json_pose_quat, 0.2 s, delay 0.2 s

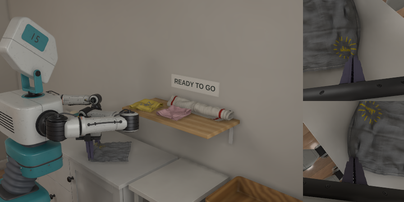R 337 -24 63, 10 10 -99, 72 -70 0, 3. L 476 109 63, -9 -10 -99, -71 70 0, 3. Base. Camera -529 -1360 839, 68 68 -29, 71 -71 -1
{"right": {"position": [0.337, -0.024, 0.063], "rotation": [0.026, -0.919, -0.388, -0.065], "gripper": 0.003}, "left": {"position": [0.476, 0.109, 0.063], "rotation": [0.064, 0.385, -0.920, 0.029], "gripper": 0.003}, "base": [0.000, 0.000, 0.000]}

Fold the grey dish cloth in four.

{"right": {"position": [0.338, -0.016, 0.114], "rotation": [0.011, -0.894, -0.442, -0.073], "gripper": 0.005}, "left": {"position": [0.461, 0.130, 0.113], "rotation": [0.051, 0.437, -0.897, 0.049], "gripper": 0.005}}
